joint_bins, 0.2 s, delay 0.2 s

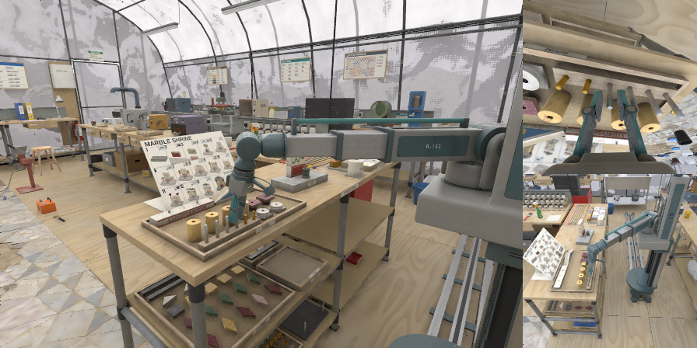R joints -47 90 123 126 -6 -81 32, 576 531 933, 19 5 -98, -27 96 0, 24. Torso joints 661. Base. Camera -16 1086 1294, 64 -72 -27, -75 -66 0

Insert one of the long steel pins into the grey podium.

128 128 128 128 128 128 128 0 128 128 128 128
